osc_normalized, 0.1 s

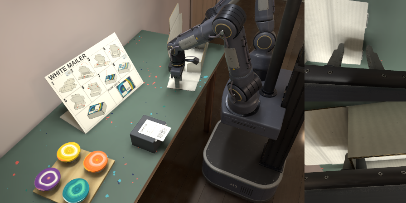R 451 -185 18, 44 10 -89, -21 98 0, 3. L 379 186 35, 1 -8 -100, -20 98 -8, 46. Base. Camera -63 1113 872, 41 -61 -68, -87 -48 -9

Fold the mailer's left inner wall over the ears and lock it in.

[0.000, 0.000, 0.000, 0.000, 0.000, 0.000, 1.00, 0.000, 0.000, 0.000, 0.000, 0.000, 0.000, 0.16, 0.000, 0.000, 0.000]
